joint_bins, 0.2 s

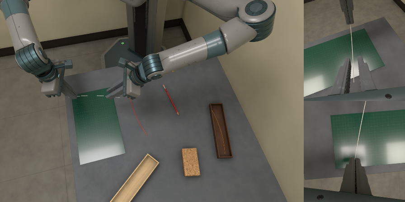R joints 96 -8 -97 54 -70 82 -66, 651 174 895, -13 16 -98, 80 59 -1, 1. L joints -44 113 29 122 108 -27 -18, 561 298 909, 38 -53 -76, -81 -59 0, 17. Torso joints 611. Camera 820 639 1700, -38 -21 -90, -56 82 4

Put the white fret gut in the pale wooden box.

128 128 128 128 128 128 128 6 124 134 129 126 129 130 129 34 128
